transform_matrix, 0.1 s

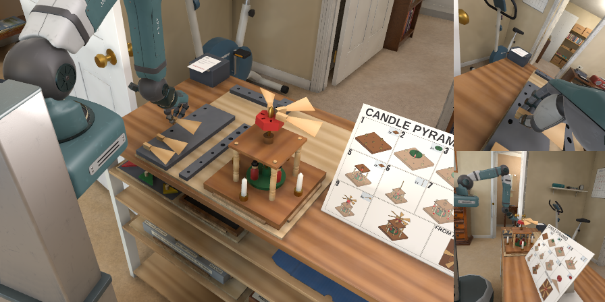R 537 34 85, 12 23 -97, 96 -29 5, 7, tips 15 36 124, 23 57 125, 7 58 125. Base. Camera -418 -545 843, 72 30 -63, 38 -92 -1
matrix: 0.266 0.957 0.115 0.537 0.931 -0.286 0.226 0.034 0.250 0.047 -0.967 0.085; gripper: 0.007; thumb: 0.015 0.036 0.124; index: 0.023 0.057 0.125; middle: 0.007 0.058 0.125
base: 0.000 0.000 0.000

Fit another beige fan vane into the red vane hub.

matrix: 0.331 0.935 0.127 0.526 0.908 -0.352 0.229 0.004 0.259 0.039 -0.965 0.121; gripper: 0.000; thumb: 0.017 0.051 0.119; index: 0.022 0.048 0.122; middle: 0.006 0.052 0.122
